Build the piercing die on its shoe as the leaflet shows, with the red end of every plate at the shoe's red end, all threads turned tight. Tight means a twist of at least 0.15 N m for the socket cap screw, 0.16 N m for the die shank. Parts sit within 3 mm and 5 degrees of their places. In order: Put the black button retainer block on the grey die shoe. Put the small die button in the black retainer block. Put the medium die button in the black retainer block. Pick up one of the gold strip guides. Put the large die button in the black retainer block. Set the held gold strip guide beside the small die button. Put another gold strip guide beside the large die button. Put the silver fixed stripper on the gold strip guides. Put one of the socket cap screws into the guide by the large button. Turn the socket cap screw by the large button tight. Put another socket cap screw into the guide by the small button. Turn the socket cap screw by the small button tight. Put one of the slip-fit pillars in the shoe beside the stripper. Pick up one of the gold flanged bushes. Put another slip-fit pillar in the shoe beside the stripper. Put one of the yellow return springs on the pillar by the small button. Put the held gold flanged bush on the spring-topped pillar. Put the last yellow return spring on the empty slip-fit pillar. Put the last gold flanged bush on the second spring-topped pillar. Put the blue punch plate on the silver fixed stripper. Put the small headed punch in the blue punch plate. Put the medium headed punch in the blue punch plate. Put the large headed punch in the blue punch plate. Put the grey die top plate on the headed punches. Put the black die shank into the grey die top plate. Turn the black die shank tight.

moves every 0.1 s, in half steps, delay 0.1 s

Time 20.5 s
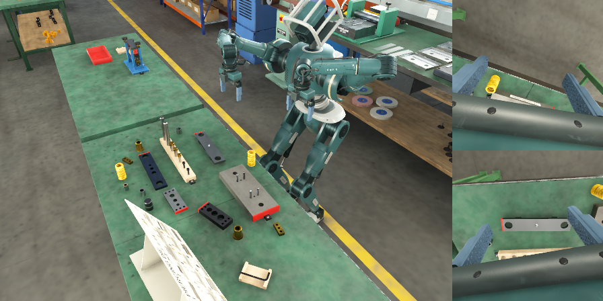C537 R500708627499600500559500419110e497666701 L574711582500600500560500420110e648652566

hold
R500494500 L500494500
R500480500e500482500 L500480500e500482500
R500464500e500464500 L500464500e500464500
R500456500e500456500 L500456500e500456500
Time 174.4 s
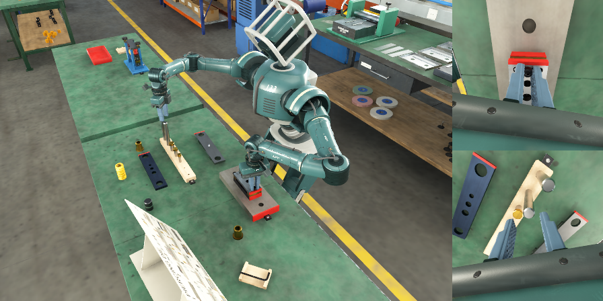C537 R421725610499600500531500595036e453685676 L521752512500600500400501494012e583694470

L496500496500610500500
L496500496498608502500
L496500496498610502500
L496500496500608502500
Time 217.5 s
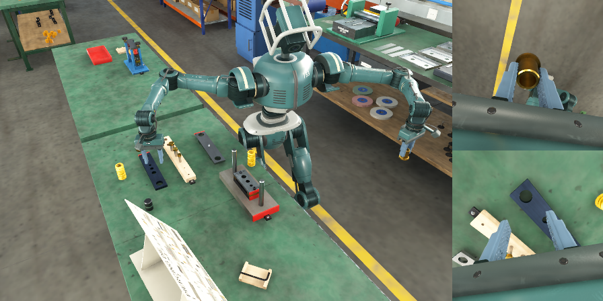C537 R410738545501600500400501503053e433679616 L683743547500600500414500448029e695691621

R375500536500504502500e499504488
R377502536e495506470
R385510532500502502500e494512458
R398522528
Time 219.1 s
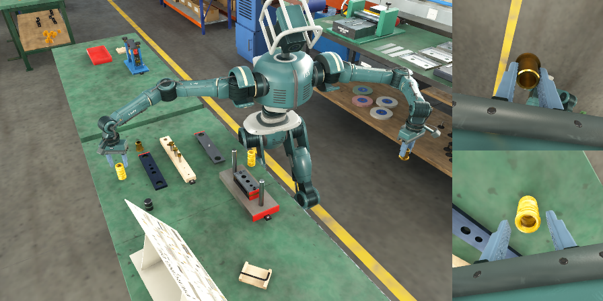C537 R373754557500600500400500506053e431685603 L683743547500600500414500448029e695691621

R500516500500500500460
R500506500500500500460
R500500500500500500460
R500500500500500500464
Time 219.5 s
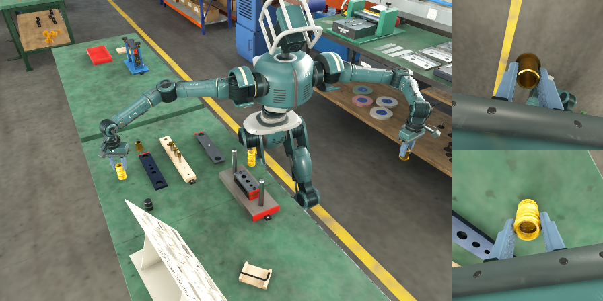C537 R374757557500600499400500506036e431686603 L683743547500600500414500448029e695691621

hold
R500496500
R500476500
R506454499500502500500
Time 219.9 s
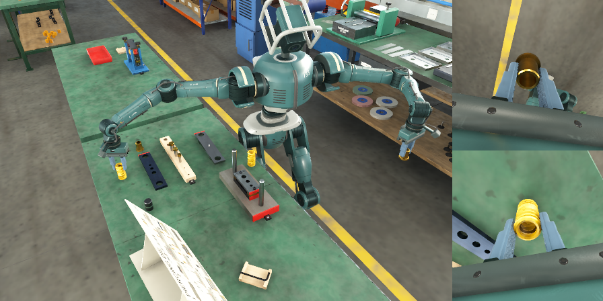C537 R374756557500600500400500506035e431686603 L683743547500600500414500448029e695691621

R529436491500504500500e501482530
R554428481500504500500e504478542
R579434470500508500500e506478544
R603446462502510498500e508482537
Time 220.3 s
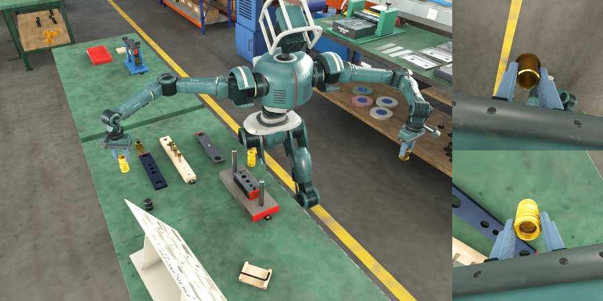C537 R382742554499600499400499509035e432682609 L683743547500600500414500448029e695691621

R614458459502510498500e504488524
R618466456500512498500
R622470454500512498500
R622474454500512498500
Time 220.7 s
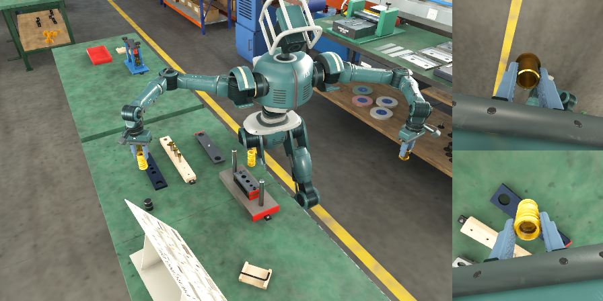C537 R407733544499600500402499518035e433678615 L683743547500600500414500448029e695691621

R624474454500512498500e496504476
R622474454500512498500
R622472452500512498500
R622474454502512498500
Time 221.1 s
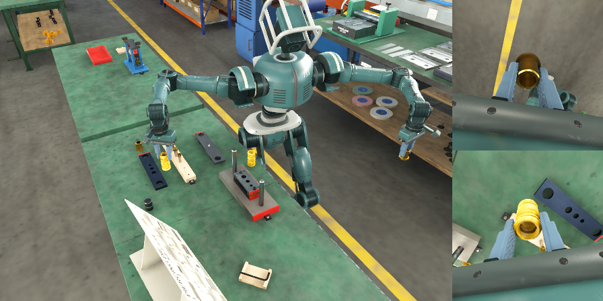C537 R433727534499600499404499527035e432678611 L683743547500600500414500448029e695691621

R624474454502512498500
R620474454500512498500
R620472454500512498500
R620472454500512498500
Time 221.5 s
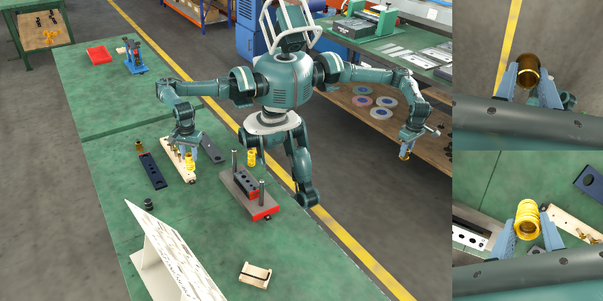C537 R460721524499600500406499535035e432680594 L683743547500600500414500448029e695691621

R622472454500512500500
R618472456500512500500
R618472456500514498500
R618472454500514498500e567508387
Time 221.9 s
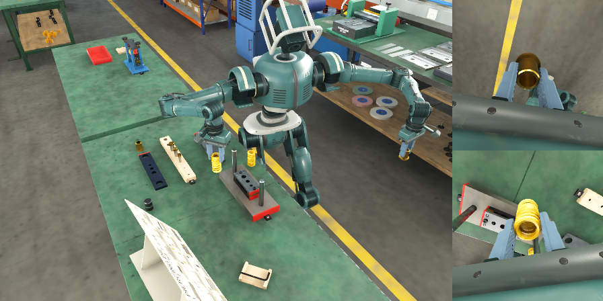C537 R487715514499600500410500544035e439686569 L683743547500600500414500448029e695691621

R620474454500512500500e575482400 Le500502500
R620474456500510500500e580460414
R614482459500510500500e575452430
R599496462498510500500e569454447
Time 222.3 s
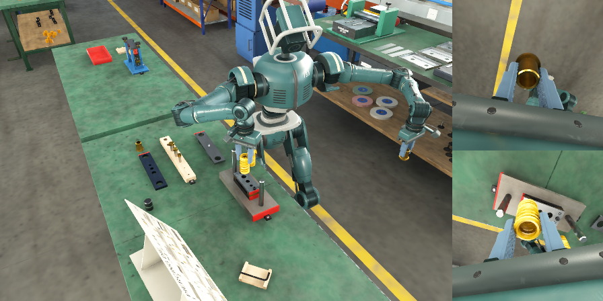C537 R514709504499600500414499552035e455683546 L683744547500600500414500448029e695691621

R568516473498508498500e541470472
R533530487e515492490
R510522495
R502508500
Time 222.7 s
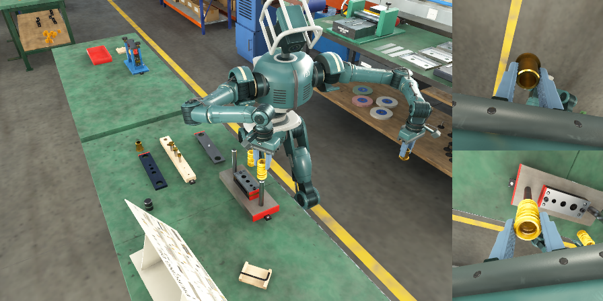C537 R526713499500600500417500556035e465676538 L683744547500600500414500448029e695691621

hold
hold
R498508500
R496518500
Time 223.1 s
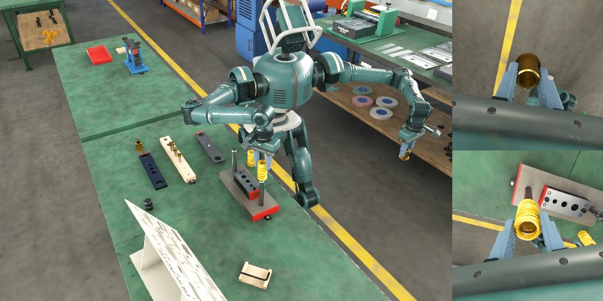C537 R526714499500600500417500556035e465677538 L683743547500600500414500448029e695691621

R498520500
R500514502
R500506502
hold
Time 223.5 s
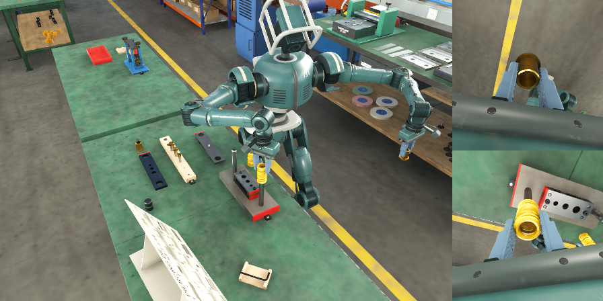C537 R526717499500600500417500556035e465678538 L683743547500600500414500448029e695691621

hold
R500518500
R500540500
R498562500
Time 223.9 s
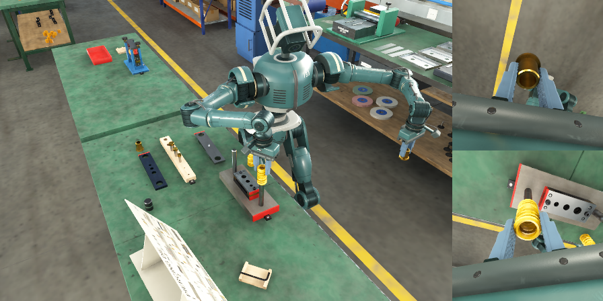C537 R526720499500600500417500556035e464679539 L683743547500600500414500448029e695691621

R498576500
R500582500502500500500
R502580500
R500572500
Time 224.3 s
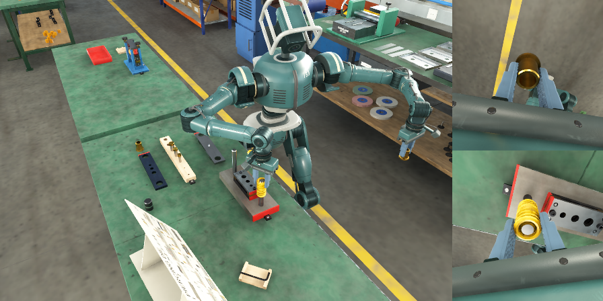C537 R526739499500600501417500556035e463687539 L683743547500600500414500448029e695691621

R500558500
R500536500
R500524502500500500512
R500510500
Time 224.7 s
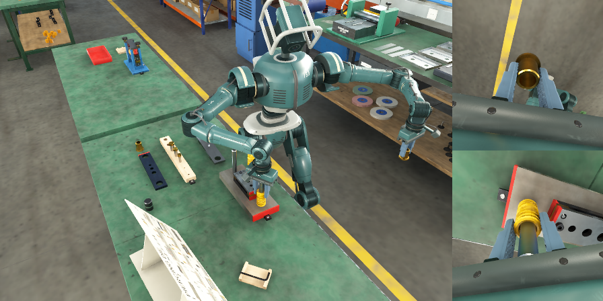C537 R526749499500600501417500555036e463690539 L683743547500600500414500448029e695691621

hold
R500500500
R500498500
R500480500
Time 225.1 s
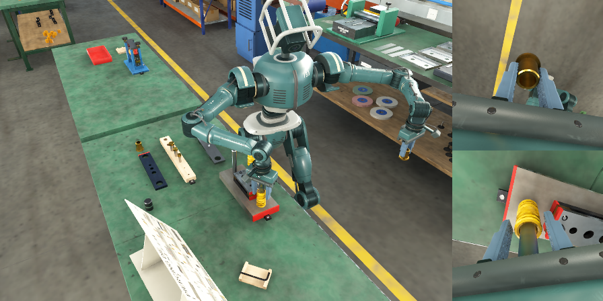C537 R526749499500600500417500555047e463690539 L683743547500600500414500448029e695691621

R500458500
R498434500e500472498
R500416500e500464500
R500408502e502462500
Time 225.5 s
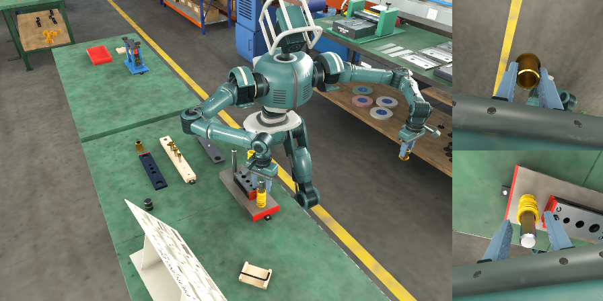C537 R526738499500600500417500556047e463687539 L683743547500600500414500448029e695691621

R497412508e502470500
R492432523e493480507
R487460535e483488514
R487486533e479498516
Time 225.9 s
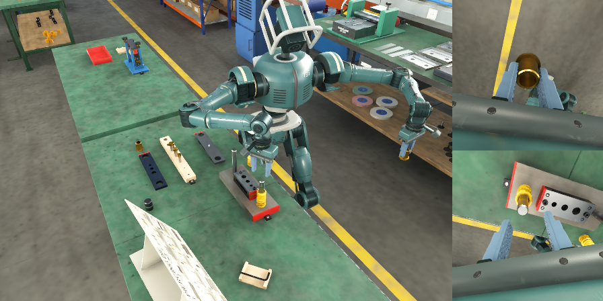C537 R525721503500600500417500556047e461680541 L683744547500600500414500448029e695691621

R491502527e483500514
R491518529
R491530531
R489550533
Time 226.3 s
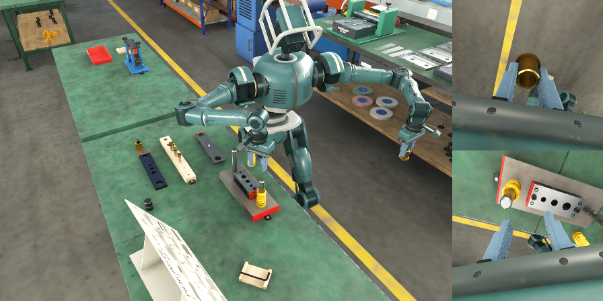C537 R523723509500600500417500556047e458680543 L683743547500600500414500448029e695692621

R491566531
R494562519
R497548506
R500526502
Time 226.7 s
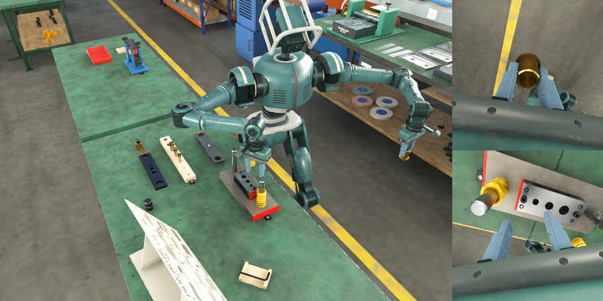C537 R521736514500600500417500556047e454685547 L683743547500600500414500448029e695691621

R500508500
R500500500
hold
hold
B500501494
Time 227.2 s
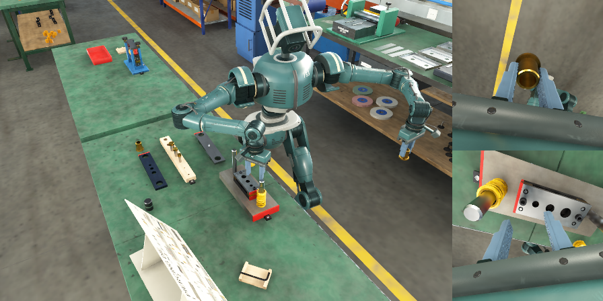C537 R521738514500600501417500556047e454686547 L683743547500600500414500448029e695691621

B501502485
B501504474
B501505465
B501506455
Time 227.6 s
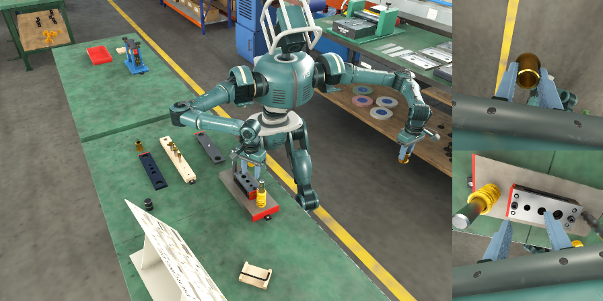C537 R516738517500600501420500560047e451686552 L680743540500600500412500453029e695691615

B502507447
B502509439
B503509434
B503510429
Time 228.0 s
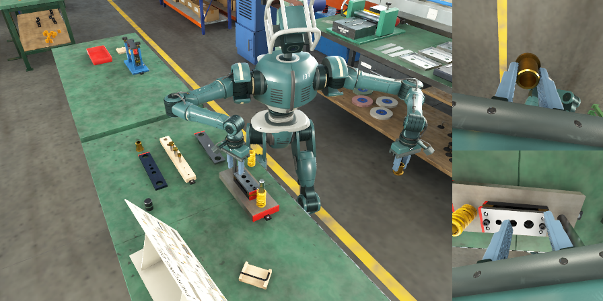C537 R501738526500600500432500573047e443686570 L666744521500600500405500469029e694691594

B503510425
B503511422
B503511422
B503511424
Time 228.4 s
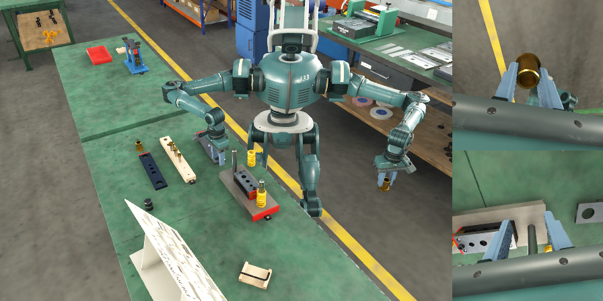C537 R483738543500600500451500587047e438686598 L642743499500600500400500492029e687691564

B503510425
B503510429
B502509434
B502508441
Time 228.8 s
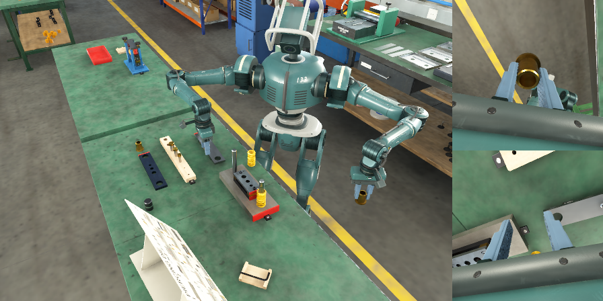C537 R469738564500600500474500596047e439686633 L612743482500600500401500517029e670691531

B502507448
B502506457
B501505466
B501503476
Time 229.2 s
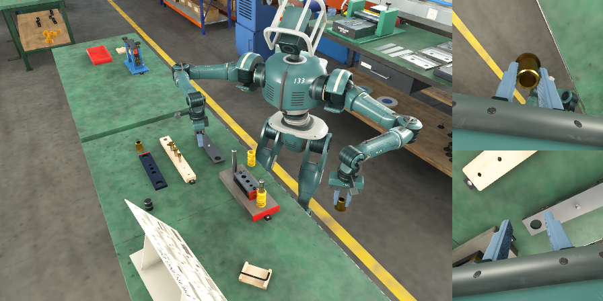C537 R464738577500600500486500599047e443686647 L596743477500600500404500530029e660691519

B500502487
hold
hold
hold
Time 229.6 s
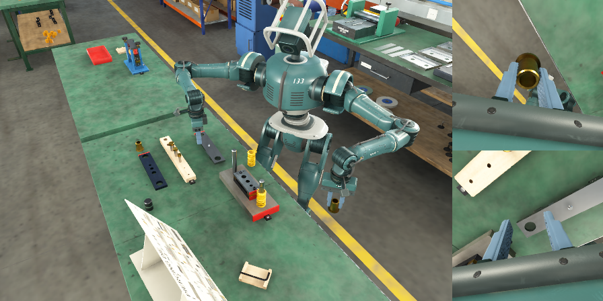C537 R463738580500600500490500599047e445686653 L591743476500600500406500533029e656691514

hold
hold
hold
R520500498500500500506
R546500493500498500500
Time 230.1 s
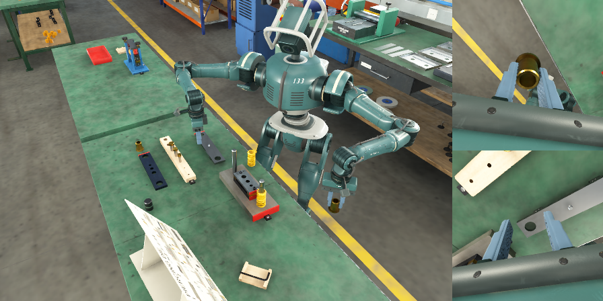C537 R463738580500600500490500599047e445686653 L591743476500600500406500533029e656691514

R579500490500496500500
R603500488500496500500
R617502484500494500500
R623502484500494500500
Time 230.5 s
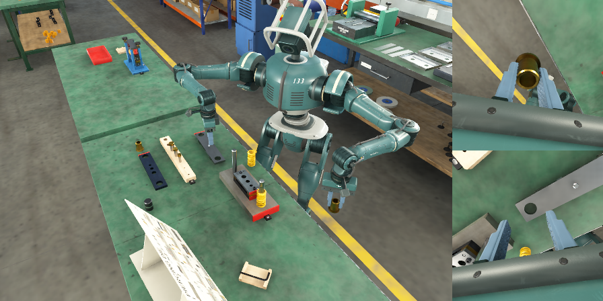C537 R479738578500600500487500599053e445686644 L591743476500600500406500533029e656691514

R625502484500494500500e516494394
R623504486
R613512487500496498500
R599522488500494498500
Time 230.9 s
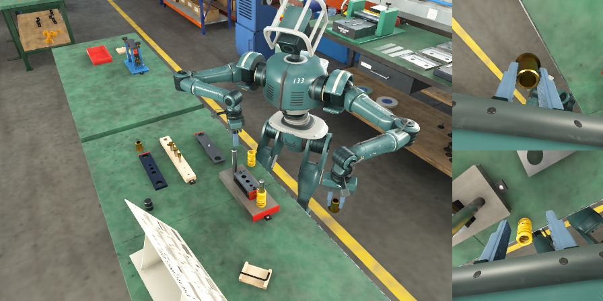C537 R506738574500600500483500599053e448686622 L591743476500600500406500533029e656691514

R565532492
R532536495
R510522499
R502508500500500500500
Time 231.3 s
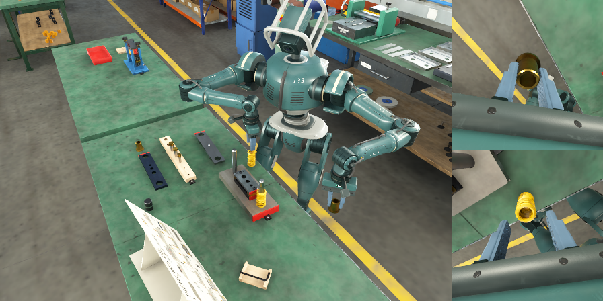C537 R521745572500600500481500598053e455690607 L591743476500600500406500533029e656691514

hold
hold
R500512498
R500526498
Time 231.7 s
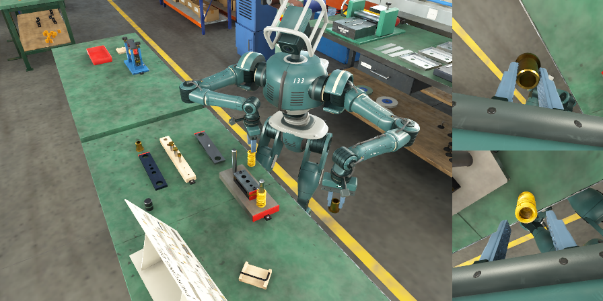C537 R522746572500600500481500598053e455690606 L591743476500600500406500533029e656691514

R500534498
R500538498
R500534498
R500528500500500500460
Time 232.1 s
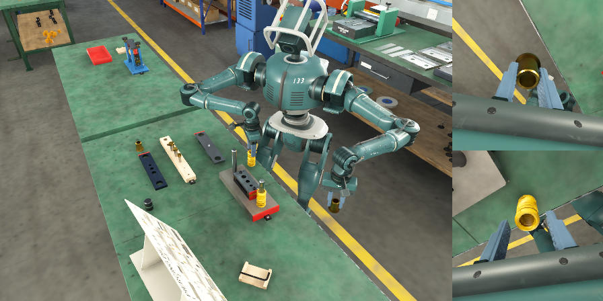C537 R522753571500600500481500598053e456694607 L591743476500600500406500533029e656691514

R500516500500500500460
R500506500500500500460
R500500500500500500460
R500500500500500500465
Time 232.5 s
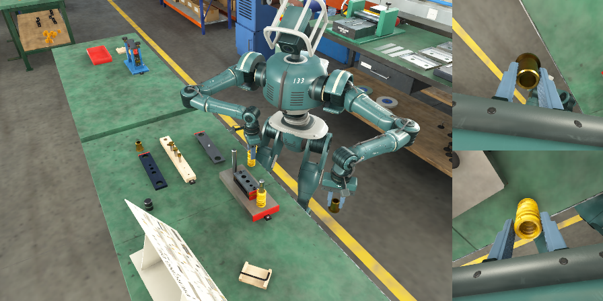C537 R522757571500600500481500598035e456697607 L591743476500600500406500533029e656691514

hold
R500496500
R500480500e498484498
R500460500e498468496
R498434500e498462498
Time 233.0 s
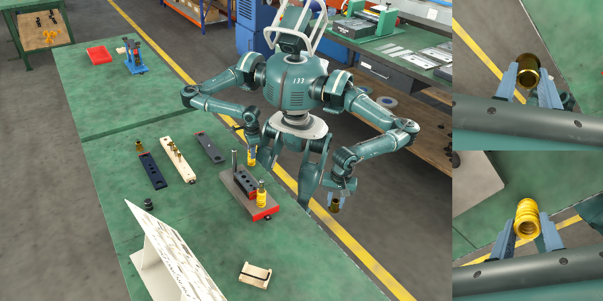C537 R522755571500600500481500598035e456695606 L591744476500600500406500533029e656691514

R498412496e498454498
R493404493e498446500 Le500500500
R489408489
R482408482
